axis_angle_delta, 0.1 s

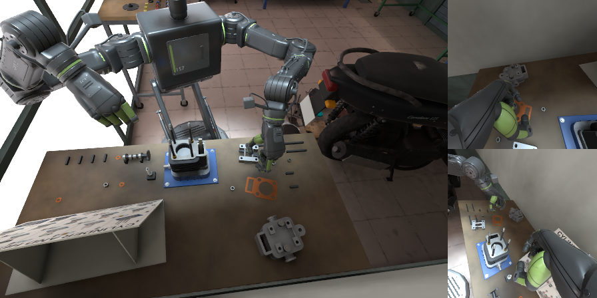R 406 -271 1098, -10 24 -97, 94 35 -1, 11, tips 18 28 106, 17 66 108, 6 44 74, -10 40 66, -22 39 60. L 587 10 949, -16 -37 -92, -99 3 16, 18, tips 17 -23 107, 17 -70 108, 6 -44 74, -10 -40 66, -21 -39 59. Base. Camera 829 -229 1498, -48 27 -83, 44 90 3

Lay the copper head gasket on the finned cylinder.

right position: 0.0 0.0 0.0; gripper: 1.1; thumb: 0.0 0.0 0.0; index: 0.0 0.0 0.0; middle: 0.0 0.0 0.0; ring: 0.0 0.0 0.0; little: 0.0 0.0 -0.1
left position: 0.6 0.4 -1.8; rotation: 0.44 -0.02 0.90 9.5; gripper: 1.5; thumb: 0.0 -0.1 -0.1; index: 0.0 0.3 -0.1; middle: -0.1 0.0 0.0; ring: 0.0 0.0 -0.1; little: 0.0 0.0 -0.1
base: 0.0 0.0 0.0
